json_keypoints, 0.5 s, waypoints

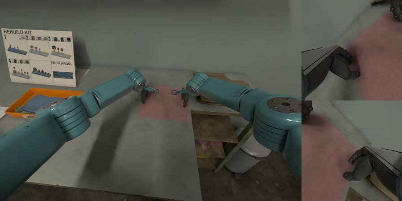R 704 -100 15, 0 0 -100, 100 0 0, 39, tips 15 18 125, 21 71 125, 4 72 125. L 704 110 15, 0 0 -100, -100 0 0, 36, tips 15 -20 125, 21 -70 126, 4 -73 126. Base. Head 7 45. Camera 158 10 540, 71 9 -70, 12 -99 0
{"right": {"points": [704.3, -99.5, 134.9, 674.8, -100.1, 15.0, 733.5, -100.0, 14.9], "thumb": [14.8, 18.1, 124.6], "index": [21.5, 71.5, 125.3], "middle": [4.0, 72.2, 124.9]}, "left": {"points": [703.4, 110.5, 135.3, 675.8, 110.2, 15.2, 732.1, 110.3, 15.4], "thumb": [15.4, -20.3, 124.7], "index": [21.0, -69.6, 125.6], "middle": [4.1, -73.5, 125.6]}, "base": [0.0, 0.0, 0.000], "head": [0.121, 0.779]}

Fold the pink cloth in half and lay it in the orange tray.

{"right": {"points": [704.7, -99.7, 133.2, 681.8, -100.4, 13.2, 727.7, -100.2, 13.2], "thumb": [14.7, 21.3, 123.9], "index": [21.4, 62.3, 125.3], "middle": [4.1, 64.5, 124.9]}, "left": {"points": [703.6, 111.0, 132.8, 684.8, 110.7, 12.9, 722.1, 110.9, 12.8], "thumb": [15.4, -29.8, 124.0], "index": [21.0, -58.3, 124.7], "middle": [4.1, -63.2, 124.9]}, "base": [0.0, 0.2, 0.000], "head": [0.123, 0.779]}
